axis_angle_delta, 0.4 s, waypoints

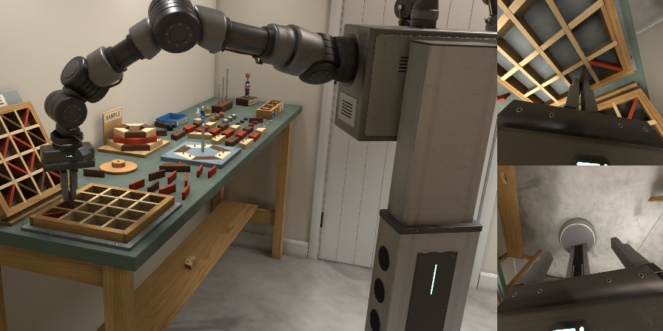R 367 -121 303, 0 0 -100, 0 -100 0, 110. L 3 857 56, 8 3 -100, -31 95 0, 6. Base. Camera -1171 665 505, 93 -18 -30, -18 -98 5

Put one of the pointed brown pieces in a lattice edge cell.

right position: 0.0 0.1 0.0
left position: -0.2 -0.1 -0.8; rotation: -0.42 0.91 0.05 2.6; gripper: 0.0
base: 0.0 0.0 0.0
